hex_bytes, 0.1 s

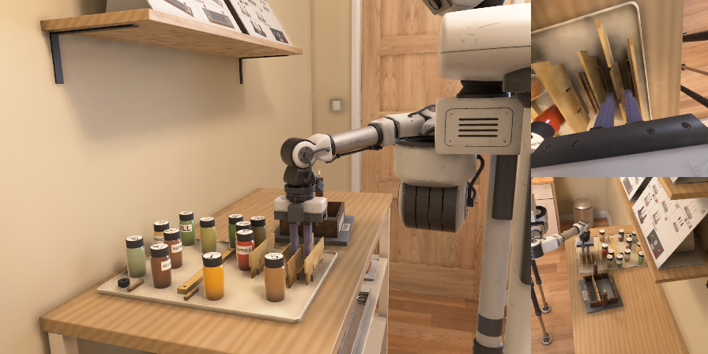R 70 363 983, 1 100 0, 93 -1 -36, 18. Base. Camera 422, -1 19 98, 100 4 0

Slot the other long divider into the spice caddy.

800800800800800800FF2800800800
